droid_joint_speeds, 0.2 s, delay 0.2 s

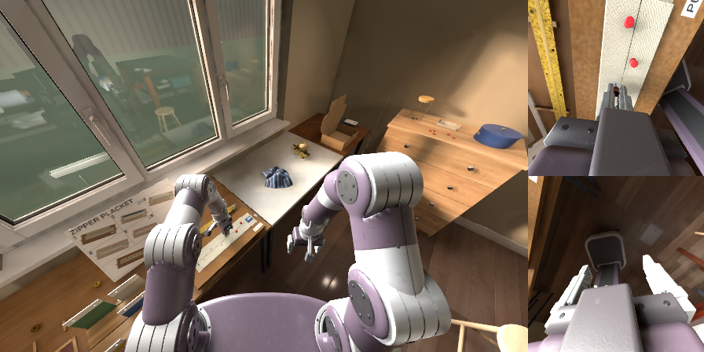R joints -8 9 27 128 0 17 8, 314 -154 238, 0 0 -100, 0 -100 0, 94. L joints 0 58 20 82 0 19 -45, 481 191 60, 0 0 -100, -71 -71 0, 10. Torso joints 773. Base. Camera 25 -1 904, 72 -1 -69, -1 -100 0

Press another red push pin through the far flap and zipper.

[0.00, 0.01, 0.00, -0.01, 0.00, 0.00, 0.00, 0.00, 0.00, 0.11, 0.01, -0.08, 0.00, -0.04, 0.00, 1.00, 0.000, 0.000, 0.000, 0.00]
